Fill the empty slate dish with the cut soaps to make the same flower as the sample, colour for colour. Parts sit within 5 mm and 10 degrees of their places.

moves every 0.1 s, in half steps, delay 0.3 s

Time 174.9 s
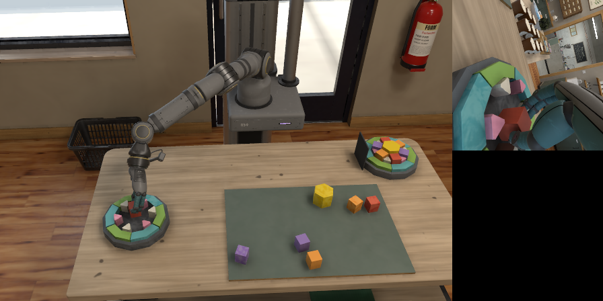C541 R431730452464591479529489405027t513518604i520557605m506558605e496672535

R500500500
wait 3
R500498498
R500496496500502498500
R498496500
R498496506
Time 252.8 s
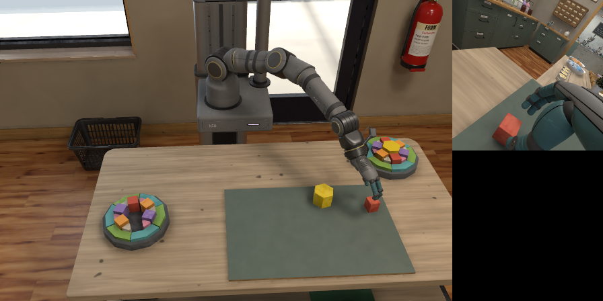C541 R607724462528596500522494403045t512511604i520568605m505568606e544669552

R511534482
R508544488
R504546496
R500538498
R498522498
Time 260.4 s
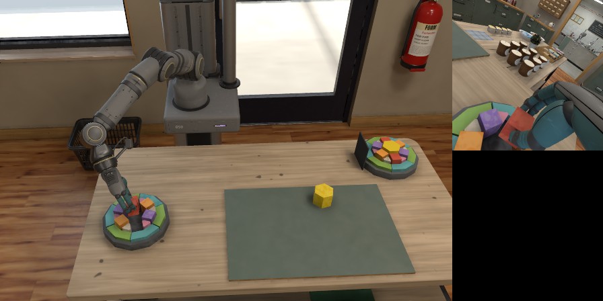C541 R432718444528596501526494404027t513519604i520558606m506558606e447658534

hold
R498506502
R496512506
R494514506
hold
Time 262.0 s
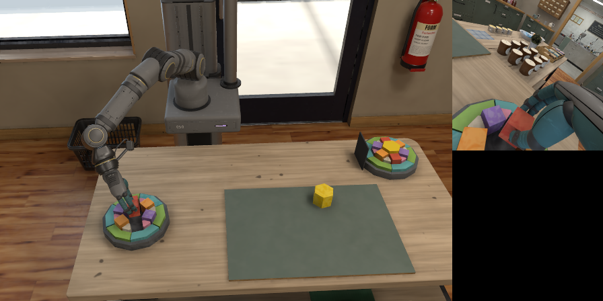C541 R432721444529596501526493404027t513519604i520558606m506558606e446659534

R500532500
R500528500
R500522500
R500514500
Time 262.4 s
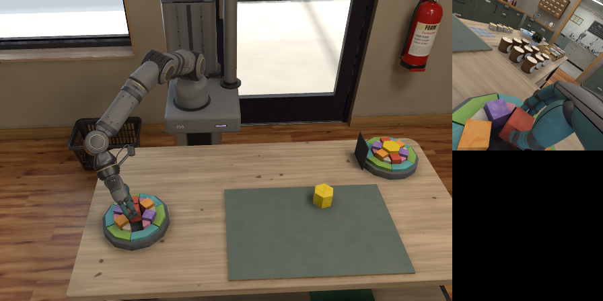C541 R432727444529596501526493404027t513519604i520558606m506558606e446661533

R500510500
hold
hold
hold
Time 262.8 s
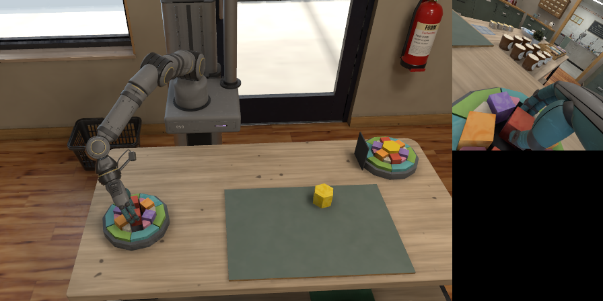C541 R432731444529596501526493404027t513519604i520558606m506558606e445662532

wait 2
R500498496502502502500
R500498492
R502498488
R502498488
R502498486
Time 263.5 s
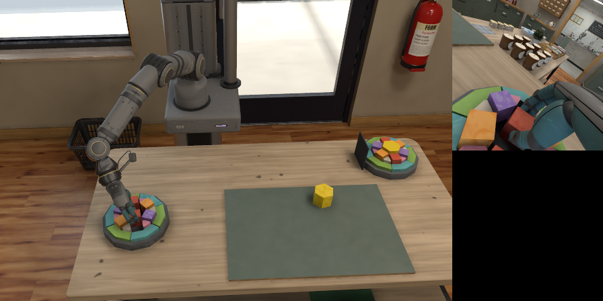C541 R432731444529596501526493404027t513519604i520558606m506558606e445663532

R502498486
R504498486
R504498486
R504498486
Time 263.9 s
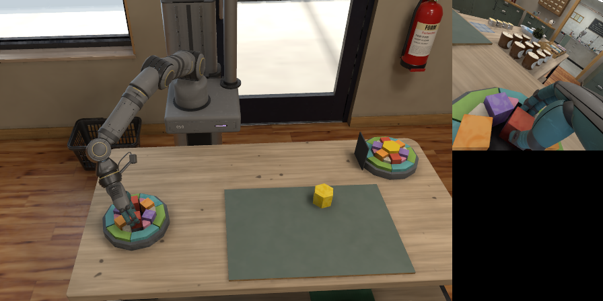C541 R432731442528596501526494404027t513519604i520558606m506558606e445664531

R502500486
R502500486
R502500486
R502500486
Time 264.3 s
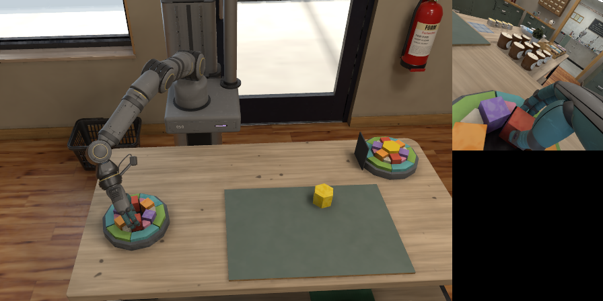C541 R433731440528596501526494404027t513519604i520558606m506558606e445667530

R502500488
R502502492
hold
hold
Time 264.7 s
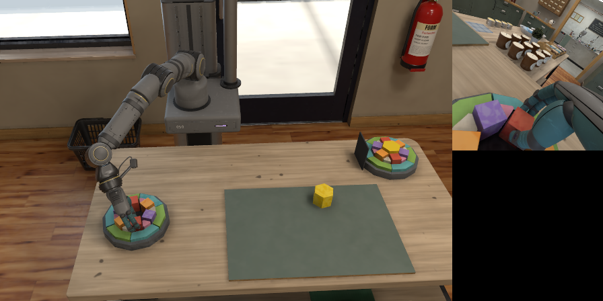C541 R434731437528596501526494404027t513519604i520558606m506558606e445670529

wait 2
R500498500
R500498500500498498500
hold
R500498498
R502500496
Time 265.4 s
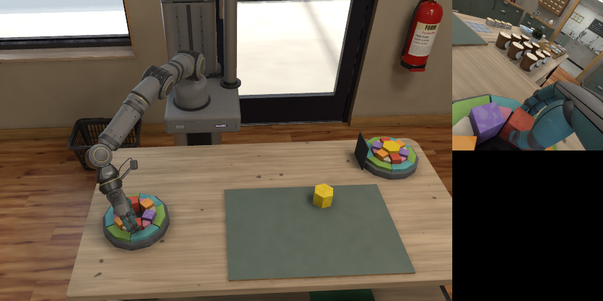C541 R434731436528596501526494404027t513519604i520558606m506558606e445672529

hold
R502502496
R500500498
hold
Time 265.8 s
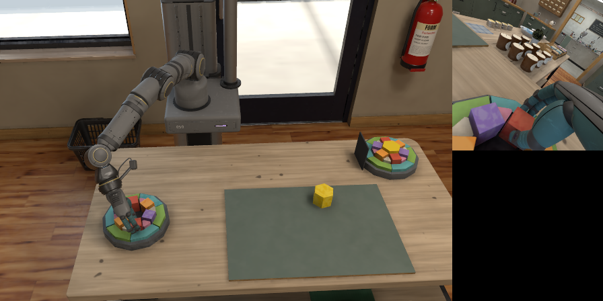C541 R434731436529596501526493404027t513519604i520558606m506558606e444673529

hold
Rt500508499i500496499m499496499
Rt500502500i500499500m500499500
Rt500499500i500501500m500501500
Rt500499500i500502500m500502500
Rt500499500i500503500m500502500
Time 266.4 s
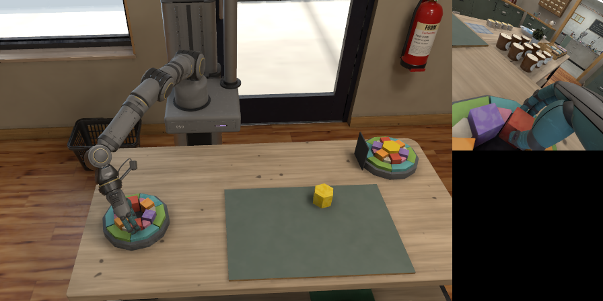C541 R434731436529596501526493404028t513517605i520558606m505558606e444674529

R500498500t500498500i500503500m500503500
R504480500t500494500i500507500m500508500
R512460502t500488500i500512500m500513500
R546450510500500502500t500485500i500516500m500516500
R585454521500500504500t500487500i500514500m500514500
R627466530500498506500t500493499m500509499
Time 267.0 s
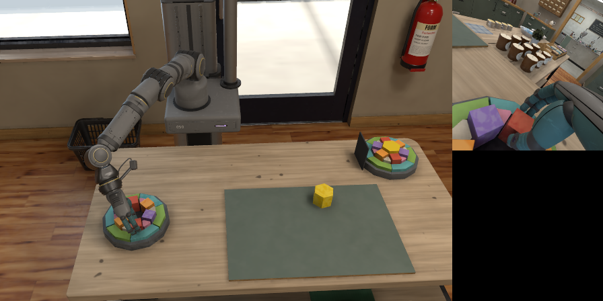C541 R434730436529596501526493404038t513513605i520564606m505564606e444673529

R655478539500498508500e597400539
R669488542500498510500
R673494544502498512500
R673496542502498512500
